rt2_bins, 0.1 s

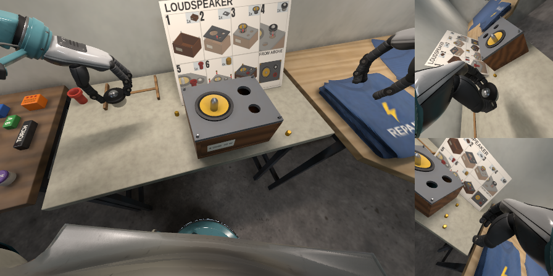R 484 -321 211, 0 0 -100, 94 34 0, 35, tips 15 22 124, 21 71 125, 4 72 126. L 472 267 155, -1 0 -100, -57 82 1, 46, tips 15 -14 124, 21 -75 125, 3 -75 125. Base. Camera 199 5 424, 51 4 -86, 8 -100 0

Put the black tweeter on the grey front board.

0 128 128 128 128 128 128 163 128 128 128 128 128 128 128 128 128 127 111 135 128 128 128 172 128 128 128 128 128 128 128 128 128 128 128 128
